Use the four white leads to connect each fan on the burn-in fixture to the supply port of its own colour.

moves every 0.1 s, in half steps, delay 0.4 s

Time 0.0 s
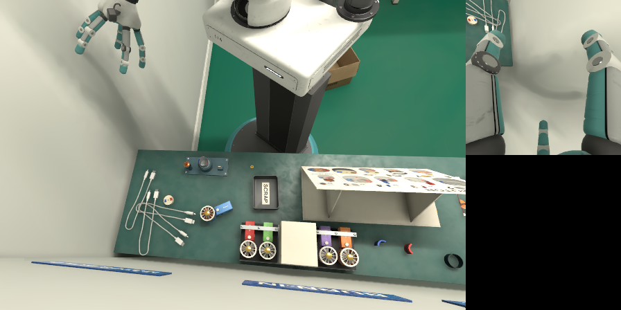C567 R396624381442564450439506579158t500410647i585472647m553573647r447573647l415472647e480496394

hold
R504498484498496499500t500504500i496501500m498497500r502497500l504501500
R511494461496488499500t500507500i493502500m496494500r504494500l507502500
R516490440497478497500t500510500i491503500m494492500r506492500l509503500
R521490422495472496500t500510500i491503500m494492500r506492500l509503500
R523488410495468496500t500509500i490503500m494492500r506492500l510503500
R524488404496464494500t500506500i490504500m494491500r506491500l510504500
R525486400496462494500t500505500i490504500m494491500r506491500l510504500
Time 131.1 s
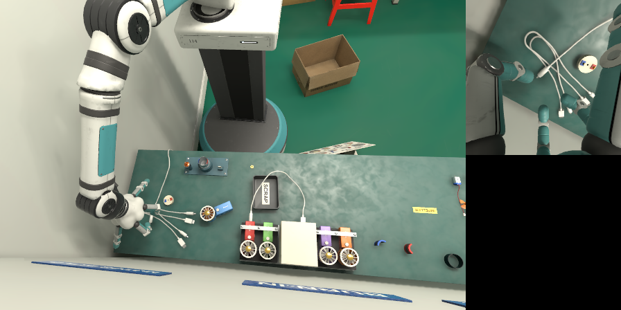C567 R395705278500600500594500466055t500465636i613463629m521529636r480528636l387463629e430584355

hold
Rl500500501
hold
hold
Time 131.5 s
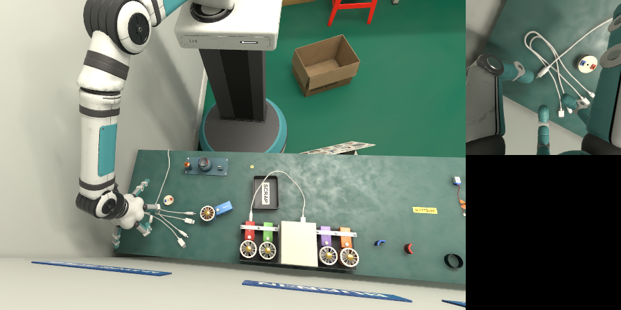C567 R395705278500600500594500466055t500465636i613463629m521529636r480528636l388464629e430584355

Rl499500499
Rt500498502i498500502m501501502r498502502l500500499
Rt500486509i492502507m508511509r491511509l506502505
Rt500466513i483506513m520527513r480527513l515505511
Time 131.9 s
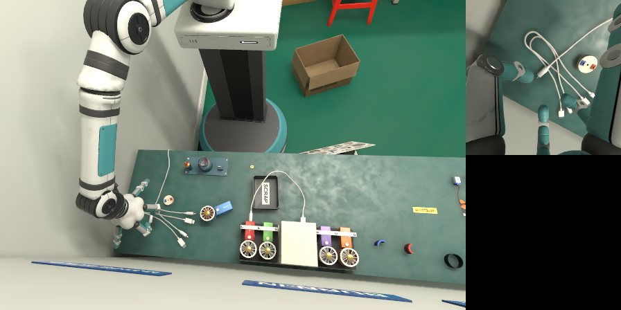C567 R395705278500600500594500466055t500465636i613463629m521529636r480528636l388464630e430584355

Rt500454508i477508515m526536509r474536509l520506512
Rt500464502i480507512m523532502r477532502l517505509
Ri487504506m514520497r486520497l509503503
Rt500490498
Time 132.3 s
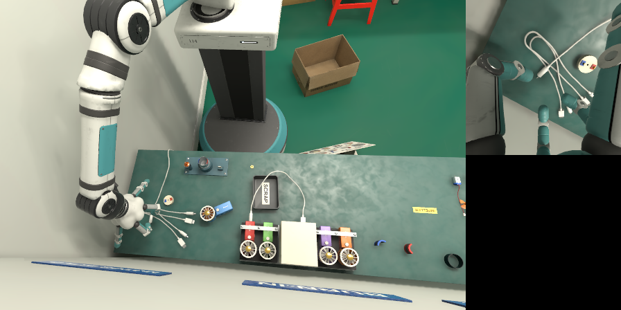C567 R395705278500600500594500466071t500456642i609464633m525535642r475535642l394466635e430584355

Rt500495499
hold
Rm501501500r499501500
hold
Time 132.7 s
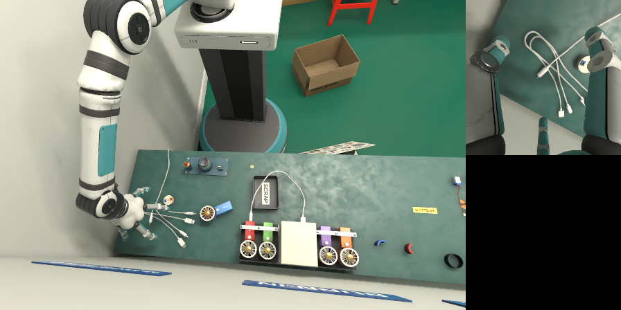C567 R395705278500600500594500466155t500415648i588472646m550569648r450569648l415472649e430584355

hold
hold
hold
R503492514500502496500t500503500i496501500m498497500r502497500l504501500
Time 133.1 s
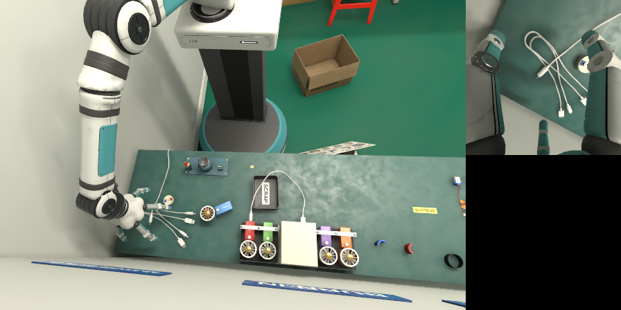C567 R395705278500600500594500466158t500410647i585472646m553573646r447572647l415472646e430584355

R506486528500504489500t500507500i493502500m496494500r504494500l507502500
R507480537499506487500t500510500i491503500m494492500r506492500l510503500
R507480542497508486500t500510500i490503500m494492500r506492500l510503500
R508478549495510485500t500508500i490503500m494492500r506492500l510503500
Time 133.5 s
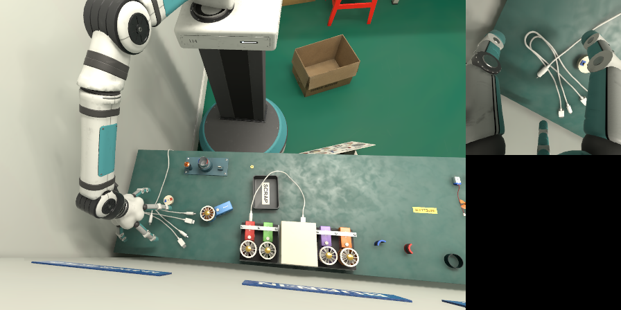C567 R395705279500600500594500466158t500410647i585472646m553573647r447573647l414472646e430583356

R511476554496512483500t500506500i490503500m494491500r506492500l510503500
R511472558494512483500t500505500i489503500m493491500r506492500l510503500
R512472561494514483500t500506500i489504500m493491500r506491500l511504500
R511472563494516483500t500507500i489504500m493491500r506491500l511504500
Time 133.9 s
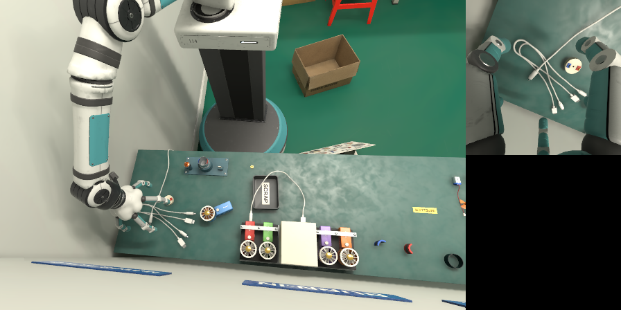C567 R397701285508600499592492462143t500420647i575476647m547564647r453564647l425476647e428577359

R512472561494516483500t500508500i489504500m494491500r506491500l511504500
R514472562493516484500t500508500i489504500m494491500r507491500l511504500
R514474562493518486500t500508500i489504500m493491500r507491500l511504500
R513476564493520486500t500509500i489504500m493490500r507491500l511504500
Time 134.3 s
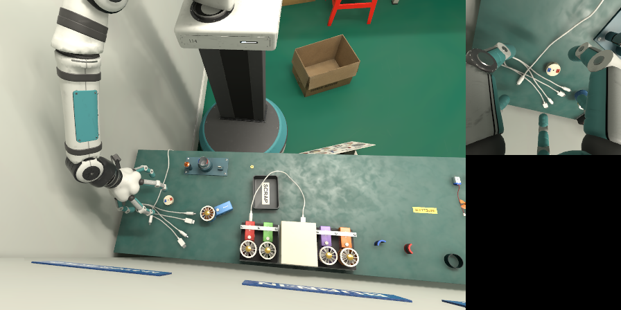C567 R400696297520598493586479454121t500428647i563479647m539554647r460555647l437479647e426566367

R515482564494520487500t500509500i489503500m493490500r507491500l512503500
R517496565497522486500t500509500i489503500m493490500r507490500l512503500
R515510564497522486500t500510500i488503500m493490500r507490500l512503500
R516520562497522486500t500510500i488504500m493490500r507490500l511504500
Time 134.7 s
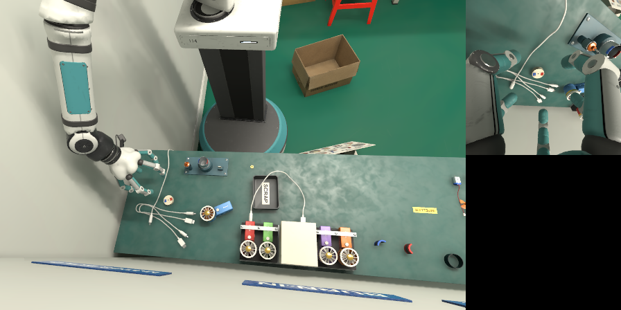C567 R403690312530594483575465443094t500439647i548485647m530542647r469543647l451485647e424553378

R517526561499522487500t500511500i490503500m493491500r507490500l507503500
R517530559501522487500t500511500i495502500m496495500r504495500l505502500
R515532558502524490500t500511499i496501499m497496499r503495499l504501499
R515532558502524490500t500511500i498501500l503501500
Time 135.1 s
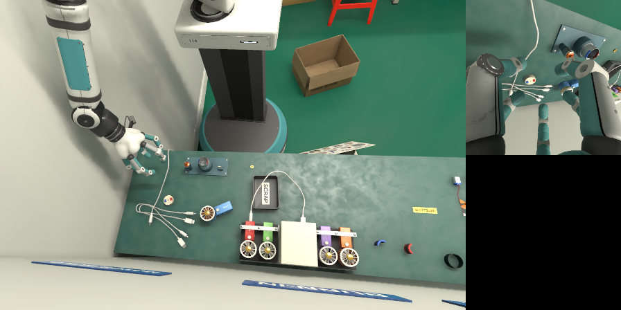C567 R406690325536590474560456433068t500451647i535488647m522530647r477531647l465488647e422549385

R517530559502524490500t500506500
R517530559504524491500t500505500r501499500
R518532557504524491500t500503498i496502498m497496498r503496498l505502498
R518532557506524491500t500502500i500500499m500500501r501500500l501500500
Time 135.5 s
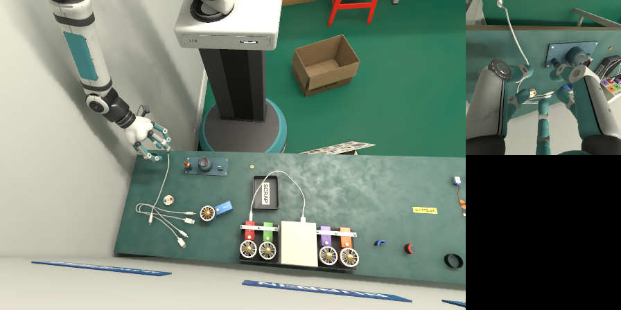C567 R410697338539586468544452424047t500465647i528491647m517523647r482524647l472491647e417551388

R517530559505524493500t500501500i501500500m501501501
R514534557507526494500i502499501r499502501l498499501
R508540551507526494500
R499546540508524497500
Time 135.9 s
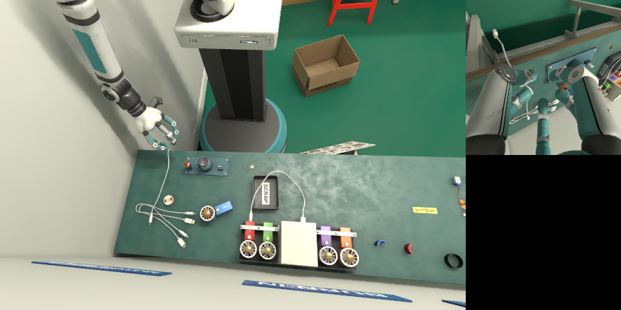C567 R413703348539584463527451417040t500471647i526492647m516522646r484522646l474492647e412553390

R490554530506522500500
R481558520506520502500
R476556512506518502500
R475554509505516504500
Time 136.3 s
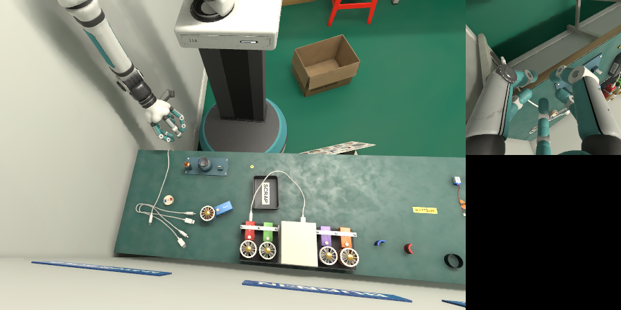C567 R415712361535584459506455411040t500472647i527491647m517523647r484522646l474491647e404559394

R477550508504514506500
R480546507506512507500
R481540505505510504500
R485532500503506503500
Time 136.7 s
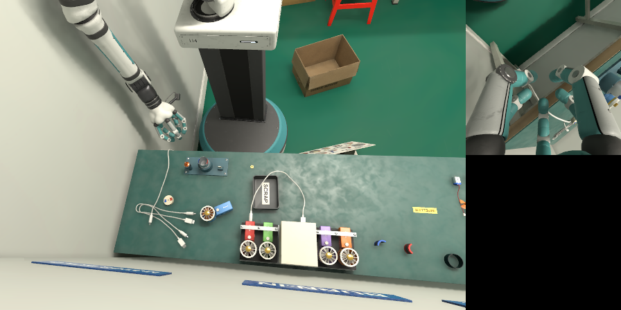C567 R411723365529586459495458409040t500472647i527491647m517523647r484523647l474491647e398567393

R487526495502504505500
R490520492502502505500
R494512489502500505500
R499506493
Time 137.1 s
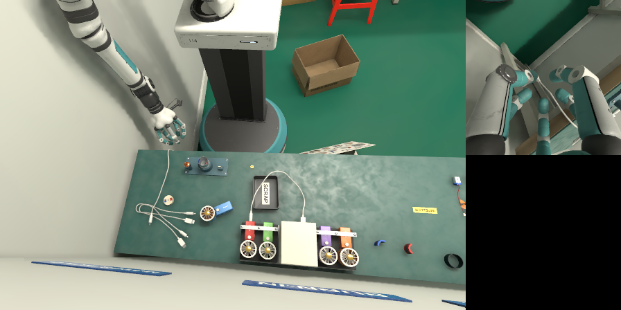C567 R407734366523588459487461409040t500472647i527491647m517523647r484523647l474491647e394576392

hold
R499498502
hold
R502502501
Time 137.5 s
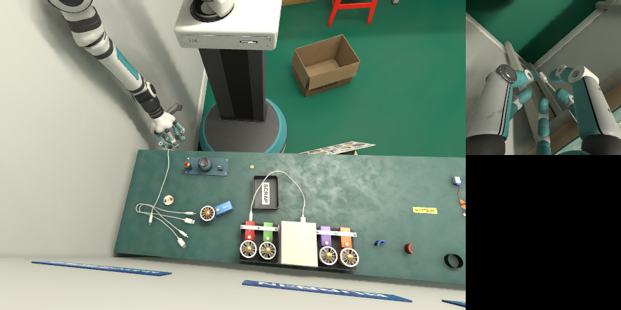C567 R404739364519590460487462408040t500472647i527491647m517523647r484523647l474491647e393580390

R508520497501500498500
R511540489
R506544474
R499536461499500502500
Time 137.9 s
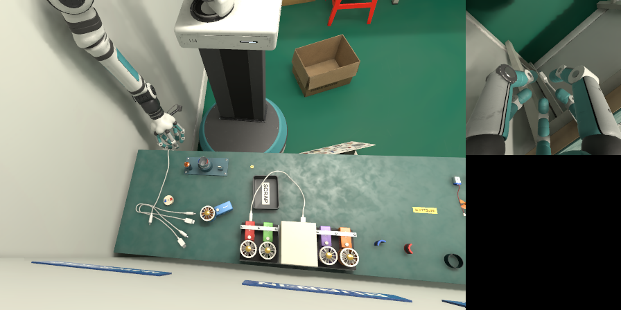C567 R404739364519590461487462408040t500472647i527491647m517523647r484523647l474491647e394581389

R496530462
R496526473499500502500
R498514488
hold
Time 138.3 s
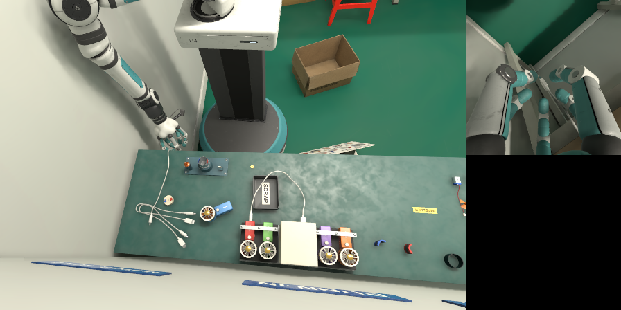C567 R405746361520590461487463408040t500472647i527491647m517523647r484523647l474491647e393588386

hold
hold
R502500501
hold
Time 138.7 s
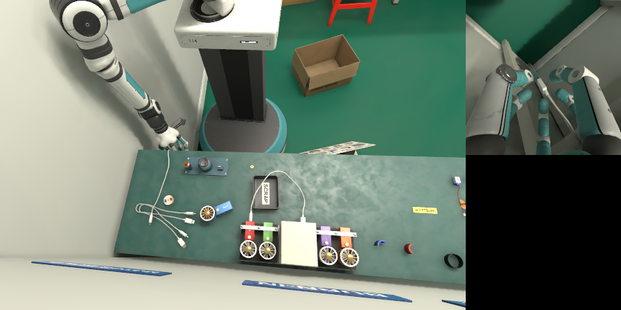C567 R404752355519590461488463408040t500472647i527491647m517523647r484523647l474491647e395593381

R499500497t500503500i497501500m498497500r502498500l503501500
R497502492t500505500i495502500m497496500r503496500l505502500
R497504492t500505500m497495500l505502500
Rt500505500i495502500m496495500r503496500l505502500
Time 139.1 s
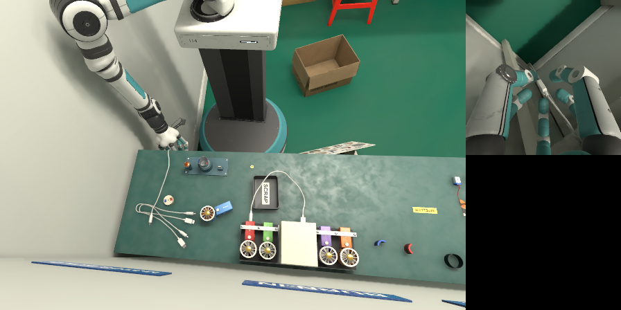C567 R404752355519590461488463408040t500472647i527491647m517523647r484523647l474491647e395593381

R500500500t500505500i495501500m496495500r503496500l505502500
R500498500t500505500i495501500m496495500r503496500l506502500
Rt500505500i495502500m496495500r503496500l506502500
Rt500505500i495502500m496495500r503495500l506502500
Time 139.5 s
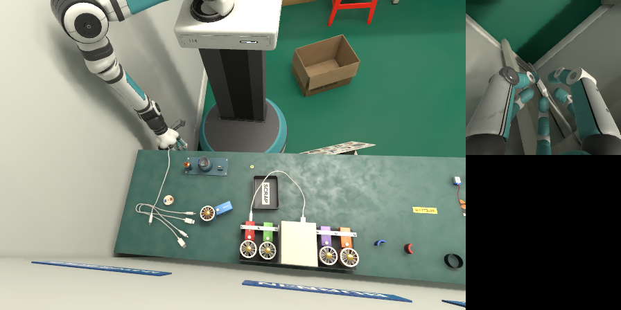C567 R404753353519590461487463408031t500477647i523493647m514519647r486519647l478493647e395594380

Rt500505500i494502500m496495499r503495500l506502499
Rt500505500i494502499m496494499r503495499l506502499
Rt500505500i494502499m496495499r504495499l506502499
Rt500500499i499500500m500499500r501500500l505501500
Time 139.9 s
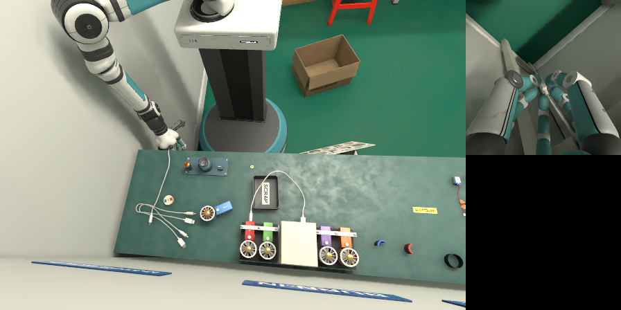C567 R403753353519590461488463408020t500482647i518494647m510514647r489516647l483495647e395594380

Rt500499499i500500499m500500499r500500499l506502500
Rt500503499i497501499m498497499r502497499l506502501
Rt500507498i492503496m495493496r505493496l506502495
Rt500510496i487504494m492489493r507489494l510503492
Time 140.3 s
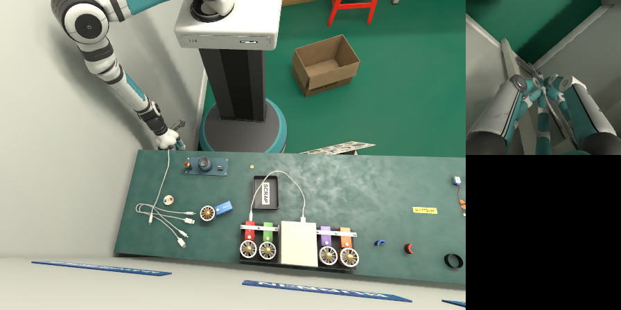C567 R403753353519590461488463408010t500487647i513496647m507510648r491511647l489497647e395594380

Rt500509495i487504493m492489492r507490493l511503491
hold
Rt500506497i491503495m493491494r506492495l509502494
hold
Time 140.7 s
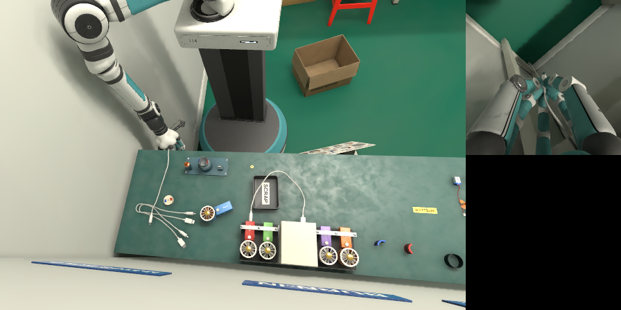C567 R403753353519590461488463408009t500488647i512496647m507509648r492511647l492498649e395594380

hold
R507476509499500497500
R513454516496498494500
R518436520496498494500
R521428522497498492500t500507496i490503494l510502494
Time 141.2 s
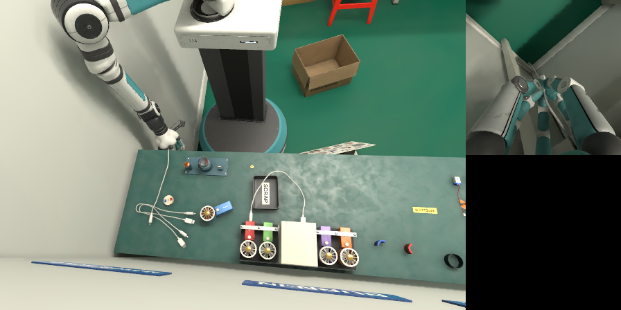C567 R403753353519590461488463408006t500489646i510496647m506508647r493509647l491499647e395594380

R521414517495496491500
R517406511492494493500t500508496i489504494m492490493r507491494l511502494
R514400508491492494500t500508496i488504493m492489492r508490493l512502493
R516398504491492496500t500509495m491488491l513503492
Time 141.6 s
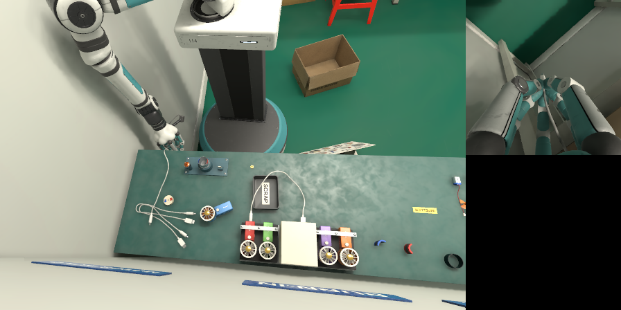C567 R406744355522589459487461409005t500489647i510496647m506508647r493509647l491499647e395587383

R512398496492488499500i488504492
R508400486491486501500
R500404474490482504500
R496406462488478508500
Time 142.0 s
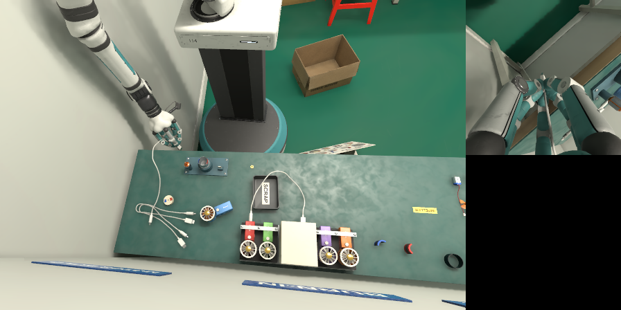C567 R410722358528585456489457410005t500490646i510497647m506508647r493509647l491499647e401564392

R492410451487476510500
R488414445489476511500
R484416444489474511500
R486416445490474513500
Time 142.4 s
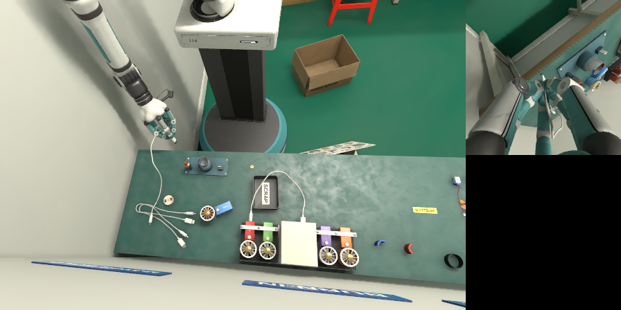C567 R411700354531583453501450413002t500492645i508497646m506507647r494508646l492498646e413548397

R486416445491476516500
R488414444491476516500
R486414443494476515500
R486414445494478515500
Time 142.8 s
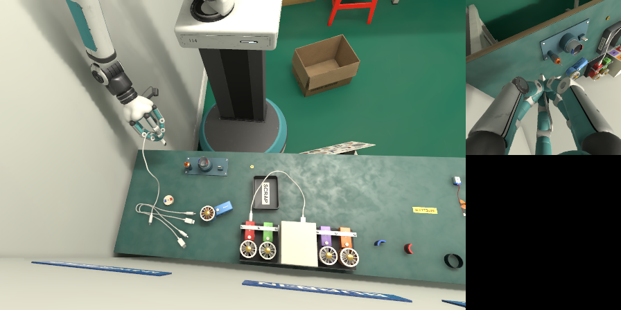C567 R408684343533582453519445418002t500492645i508497646m506507647r494508646l492498646e422540399

R487414447495478517500
R488410450494478519500
R490406455496480520500
R492404462498484521500
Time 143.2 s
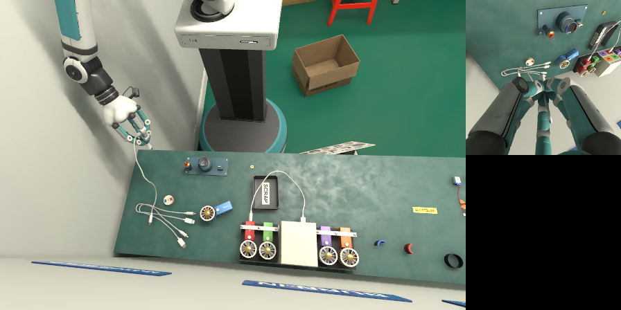C567 R405665331532583454540445427002t500492645i508497646m506507647r494508646l492498646e432534402

R493402469498486521500
R493402474498486521500
R493400474498488521500
R495400474499488523500
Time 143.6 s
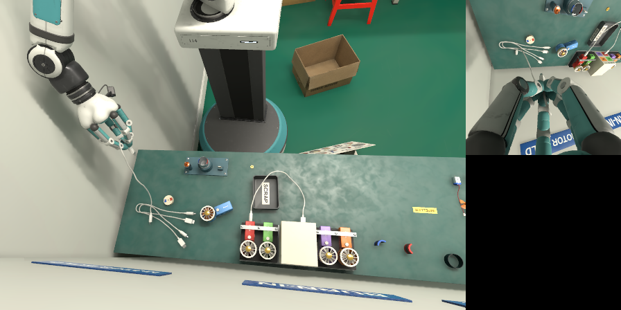C567 R402644318526586457560451437002t500492645i508497646m506507647r494508646l492498646e442528407

R505402476501488524500
R519406475501486524500
R548426476505480526500
R577448481509474525500
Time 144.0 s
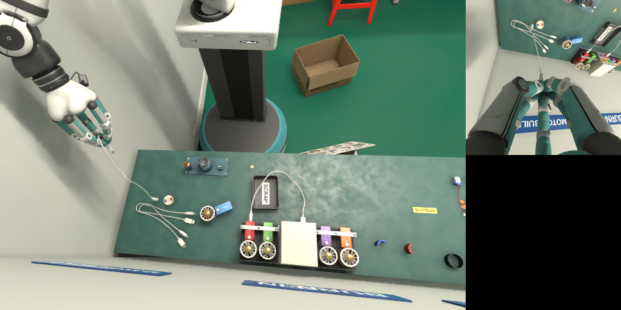C567 R401625313517589458572459443002t500492645i508497646m506507647r494508646l492498646e448526411

R596472487510472523500
R601488491509472521500
R603494492510470519500
R602494494510470519500
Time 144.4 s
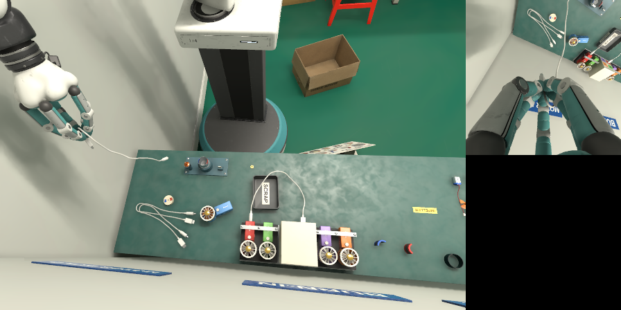C567 R405606307505592461584475452002t500492645i508497646m506507647r494508646l492498646e455524415

R602494494507470520500
R602496494504470521500
R602496498504468521500
R601498502504468521500
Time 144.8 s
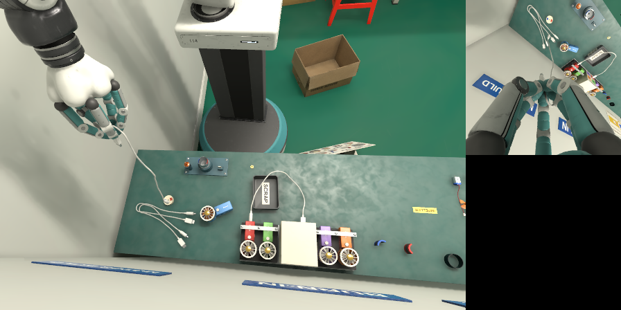C567 R427602304496595468595494471002t500492645i508497646m506507647r494508646l492498646e461522419

R599500512504468521500
R599504521502468522500
R597508533502468522500
R594510540502468522500
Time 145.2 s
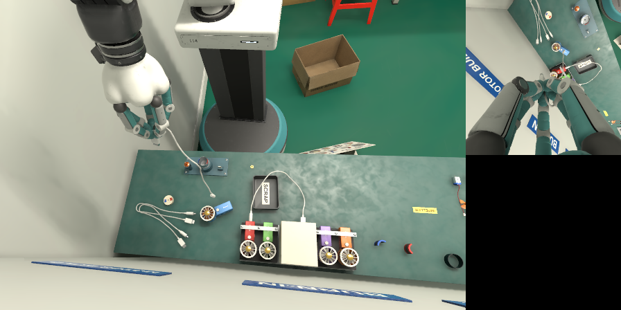C567 R449602303487595471599511494002t500492645i508497646m506507647r494508646l492498646e464522421

R590512545502466522500
R589514547499466523500
R589514547497466523500
R589514547497464523500
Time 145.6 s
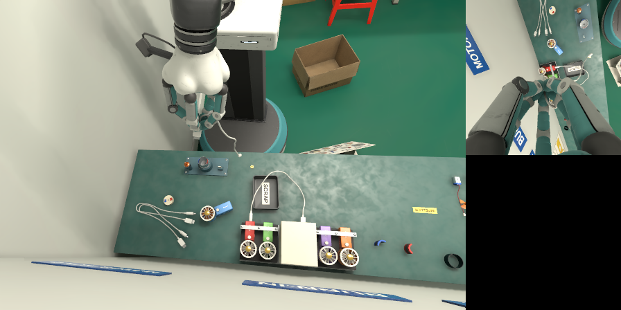C567 R471603307478592469594529517002t500492645i508497646m506507647r494508646l492498646e467522424

R588514550495462522500
R584514553495462522500
R577516559494462521500
R569518564492462520500
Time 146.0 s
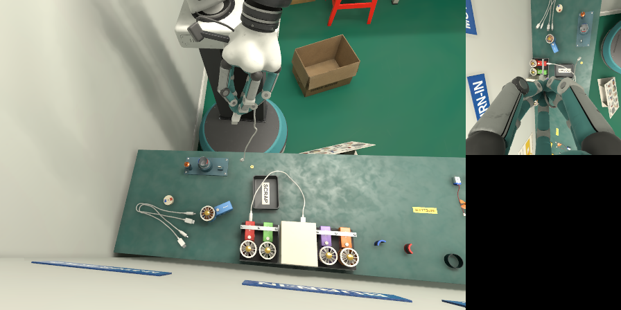C567 R491606316470587461580545540002t500492645i508497646m506507647r494508646l492498646e467521429

R556516566493464519500
R544514561493468517500
R533512552495472513500
R526510543494478509500
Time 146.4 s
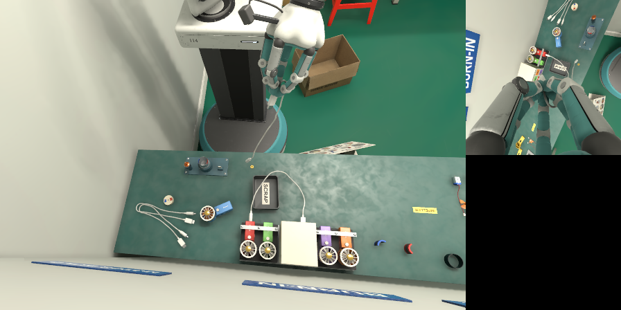C567 R512610329468579447553561559002t500492645i508498646m506507647r494508646l492498646e466521432

R519508533495484507500
R514506525498488506500
R507502514499492502500
hold
